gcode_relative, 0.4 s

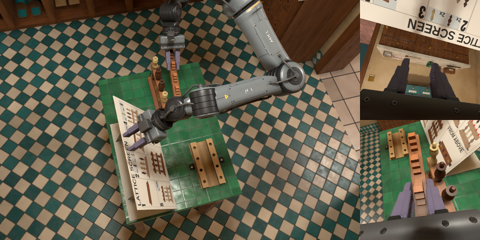R 171 178 1022, 50 56 -66, 77 -64 3, 25. L 536 313 1148, 68 -34 -65, 44 90 0, 39. Base. Camera 741 594 2156, -34 -20 -92, -66 75 8

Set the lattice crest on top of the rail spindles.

T1 G91 G1 X37.3 Y-30.7 Z35.3 A-1.5 B-1.7 C5.4 S0.4
